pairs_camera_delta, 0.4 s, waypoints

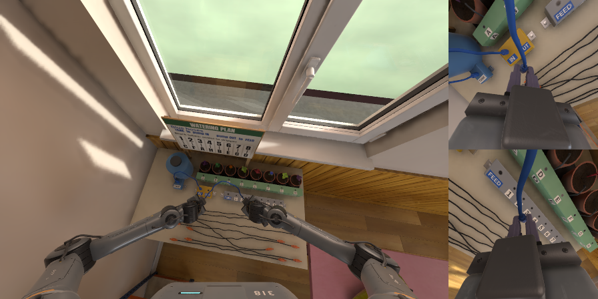R 129 294 834, -5 14 99, 66 -74 14, 14. L -130 286 838, 8 9 99, 49 86 -12, 15. Base. Head 0 66. Camera 1019, 0 -41 -91

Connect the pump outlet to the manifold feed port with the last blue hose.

R: position x=-75 y=-28 z=+18 rotation rx=+11.8 ry=-12.8 rz=+16.9 grip=-14 | L: position x=+15 y=-38 z=+17 rotation rx=+8.1 ry=+14.6 rz=-18.8 grip=-15 | base forward=+0 left=+0 turn_left=+0.0
